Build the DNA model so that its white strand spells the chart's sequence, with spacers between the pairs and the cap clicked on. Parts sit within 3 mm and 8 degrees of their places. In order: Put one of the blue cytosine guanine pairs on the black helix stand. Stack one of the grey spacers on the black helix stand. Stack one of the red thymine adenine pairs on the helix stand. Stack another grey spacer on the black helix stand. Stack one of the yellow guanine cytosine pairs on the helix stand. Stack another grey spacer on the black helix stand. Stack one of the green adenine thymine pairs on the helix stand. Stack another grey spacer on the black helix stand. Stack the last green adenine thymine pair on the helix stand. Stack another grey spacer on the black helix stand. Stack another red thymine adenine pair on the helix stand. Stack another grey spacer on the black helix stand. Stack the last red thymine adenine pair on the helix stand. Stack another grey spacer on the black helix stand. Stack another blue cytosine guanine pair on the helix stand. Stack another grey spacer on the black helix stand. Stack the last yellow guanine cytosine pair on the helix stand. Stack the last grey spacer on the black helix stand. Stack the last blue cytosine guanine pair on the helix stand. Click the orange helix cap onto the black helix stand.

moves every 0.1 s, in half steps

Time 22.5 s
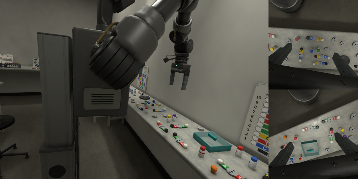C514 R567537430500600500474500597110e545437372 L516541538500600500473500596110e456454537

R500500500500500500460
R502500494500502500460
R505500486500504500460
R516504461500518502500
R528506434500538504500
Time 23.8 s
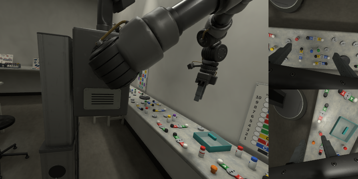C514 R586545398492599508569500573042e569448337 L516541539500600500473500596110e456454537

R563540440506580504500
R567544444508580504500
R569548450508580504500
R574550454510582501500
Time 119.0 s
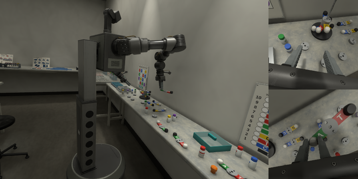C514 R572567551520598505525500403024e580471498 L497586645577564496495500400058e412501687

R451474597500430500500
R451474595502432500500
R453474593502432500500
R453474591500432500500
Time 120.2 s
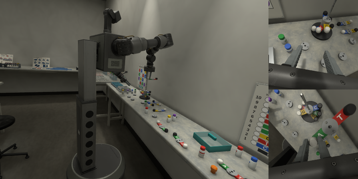C514 R544553604499598521600500503024e566464534 L497586645577564496495500400058e412501687

R458478578500462500500
R465482564500476500500e457486552
R476488541500488500500
R485494525502494500500
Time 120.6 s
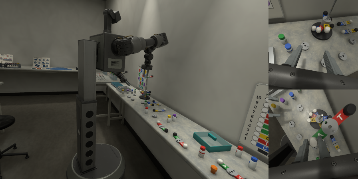C514 R538550615496598520598500519024e558462545 L497586646577564496495500400058e412501687

R495498510
hold
hold
hold
hold
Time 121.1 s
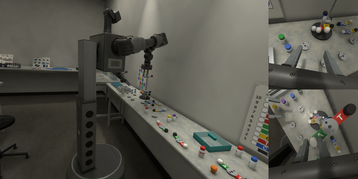C514 R538550616496598521598500519024e557462546 L497586645577564496495500400058e412501687

R496500506
R493500512
R487502523
R483502527
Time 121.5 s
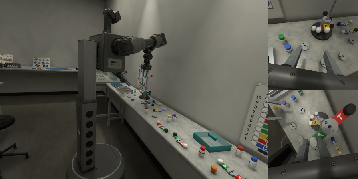C514 R536550619496598520598500519024e555463548 L497586645577564496495500400058e412501687

R483506527
R487506521502502500500
R495510510
R498510502
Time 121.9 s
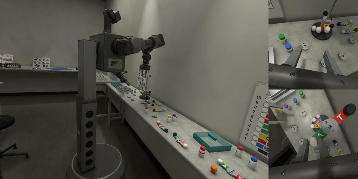C514 R534552623496598521598500518024e553464551 L497586645577564496495500400058e412501687

R502510500
R500506500
R500506500
R498506498
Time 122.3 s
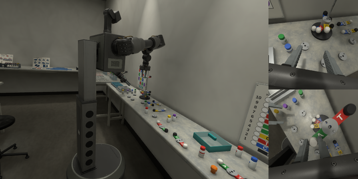C514 R534553623496598521598500518024e553465552 L497586645577564496495500400058e412501687

R500508498
R500508498
hold
R500502500
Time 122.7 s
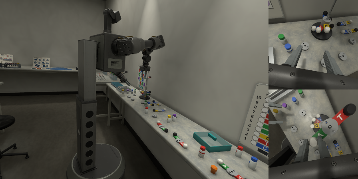C514 R534555623496598521598500518024e553466552 L497586645577564496495500400058e412501687

hold
R500500500
hold
R500506500
R500514500
R500534500
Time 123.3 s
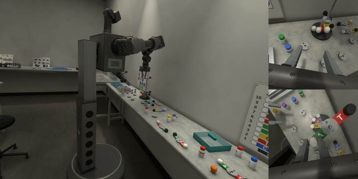C514 R534557623496598521598500518024e553467552 L497586645577564496495500400058e412501687

R500558500
R500586500
R500608500
R500614500
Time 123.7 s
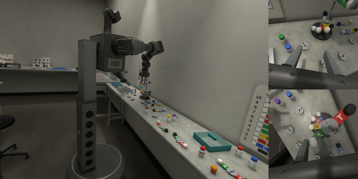C514 R534574623496598521598500518024e553477554 L497586645577564496495500400058e412501687

R500608500
R500586500
R498562500
R498540498
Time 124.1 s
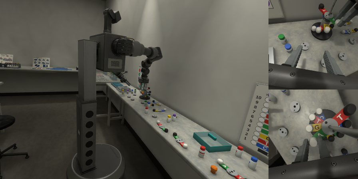C514 R534589623496598521598500518024e552490556 L497586645577564496495500400058e412501687

R500522500
R500512500
R500508500
R500506498
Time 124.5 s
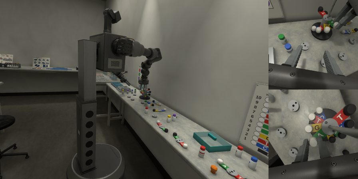C514 R534592623496598521598500518024e551493556 L497586645577564496495500400058e412501687

hold
R500502500
hold
hold
R500502500500500500515
